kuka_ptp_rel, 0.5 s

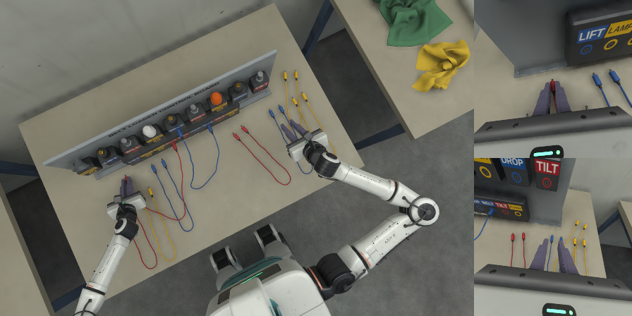R joints 126 82 -123 124 -117 57 50, 528 -370 154, 71 0 -71, 0 -100 0, 25. L joints 99 51 -122 99 -136 38 72, 641 277 19, 70 -6 -71, -9 -100 0, 12. Torso joints 305. Base. Camera 389 -86 1284, 10 -6 -99, -46 -89 0

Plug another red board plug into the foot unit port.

R: PTP_REL {A1 -0.02, A2 -0.04, A3 -0.01, A4 -0.10, A5 0.05, A6 -0.05, A7 -0.05}
L: PTP_REL {A1 10.70, A2 3.18, A3 1.43, A4 13.96, A5 6.00, A6 12.01, A7 0.82}
L: GRIP(0.2)
